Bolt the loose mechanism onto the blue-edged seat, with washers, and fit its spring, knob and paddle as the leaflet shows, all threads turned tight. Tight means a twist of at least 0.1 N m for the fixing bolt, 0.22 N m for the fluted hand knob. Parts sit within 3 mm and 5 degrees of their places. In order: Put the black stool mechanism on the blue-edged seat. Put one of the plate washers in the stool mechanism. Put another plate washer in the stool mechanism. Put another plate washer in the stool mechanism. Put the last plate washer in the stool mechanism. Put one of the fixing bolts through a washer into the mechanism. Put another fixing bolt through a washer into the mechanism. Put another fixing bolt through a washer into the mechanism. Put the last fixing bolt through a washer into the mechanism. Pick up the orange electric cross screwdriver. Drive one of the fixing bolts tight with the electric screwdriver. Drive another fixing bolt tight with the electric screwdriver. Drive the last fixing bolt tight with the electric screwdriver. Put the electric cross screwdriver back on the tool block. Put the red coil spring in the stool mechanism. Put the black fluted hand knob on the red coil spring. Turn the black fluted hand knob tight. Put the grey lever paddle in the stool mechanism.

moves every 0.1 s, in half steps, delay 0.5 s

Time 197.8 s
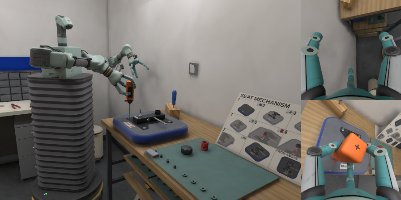C515 R473567553576562519532491406044t500462646i522514645m476511645e375521497 L477559703548581466443499418142t500582647i571459647m429459647e404546765

hold
hold
hold
hold
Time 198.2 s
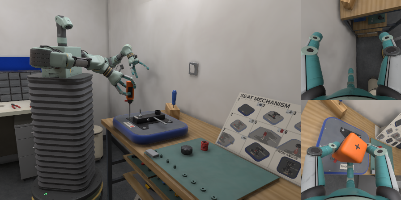C515 R474567554576562520532491406044t500462646i523514645m477511645e375521497 L477560703548581466443499418142t500582647i571459647m429459647e404546765

hold
hold
R496508497
hold
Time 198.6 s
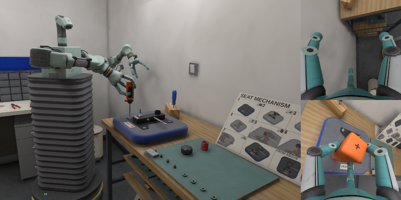C515 R473567554576562520532491406044t500462646i523514645m477511645e375522497 L477559703548581466443499418142t500582647i571459647m429459647e404546765

hold
R497508499
R497508499
hold
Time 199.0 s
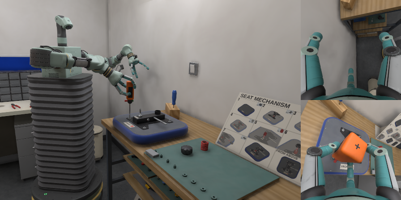C515 R474567554576562520532491406044t500462646i523514645m477511645e375522497 L477560703548581466443499418142t500582647i571459647m429459647e404546765

hold
hold
R496508497
hold
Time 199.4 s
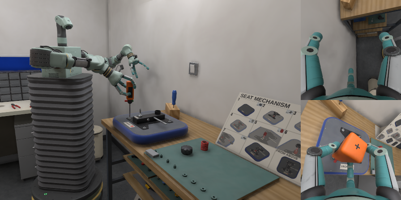C515 R474567554576562520532491406044t500462646i523514645m477511645e375522497 L477559703548581466443499418142t500582647i571459647m429459647e404546765

R496510497
hold
hold
hold
